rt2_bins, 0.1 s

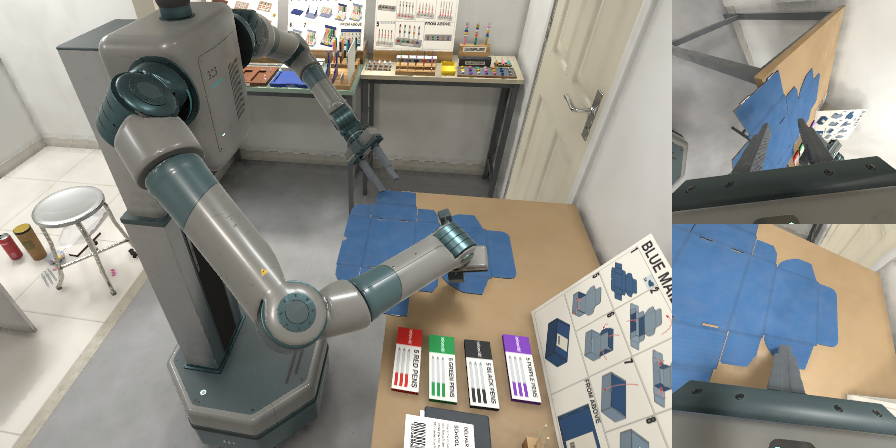R 672 -79 826, 18 54 -82, 98 0 21, 0. L 468 263 847, 62 -60 -50, 62 -2 79, 51. Base. Camera 540 -838 1590, -16 75 -64, 98 18 -4

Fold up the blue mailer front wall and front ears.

0 136 133 128 133 127 129 255 118 126 128 128 123 126 152 128 128 128
